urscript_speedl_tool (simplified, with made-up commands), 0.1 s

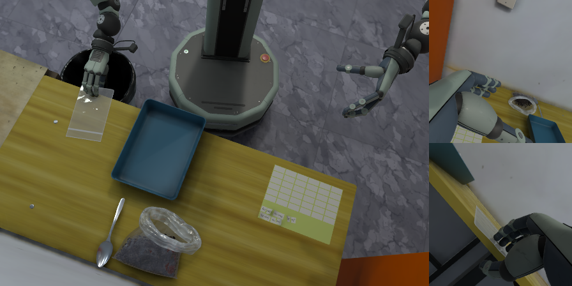R -288 1020 525, -14 78 -61, -17 -63 -76, 34, tips 13 16 105, 18 63 105, 3 64 105, -10 63 102. L 326 676 368, -95 32 -4, -6 -8 99, 81, tips 13 10 103, 18 -89 104, 3 -89 105, -11 -90 102. Camera 1715, 6 94 33, 100 -7 0

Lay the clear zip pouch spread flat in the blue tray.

right: speedl(in_tool([-0.009, 0.025, -0.017, 0.00, 0.00, 0.00]), a=5)
right: rq_move(173)
right: set_thumb([0.000, 0.042, -0.010])
right: set_index([0.000, -0.022, -0.002])
right: set_middle([0.000, 0.000, 0.000])
right: set_ring([0.000, 0.000, 0.000])
left: speedl(in_tool([0.000, 0.000, 0.000, 0.00, 0.00, 0.00]), a=5)
left: rq_move(0)
left: set_thumb([0.000, 0.000, 0.000])
left: set_index([0.000, 0.000, 0.000])
left: set_middle([0.000, 0.000, 0.000])
left: set_ring([0.000, 0.000, 0.000])
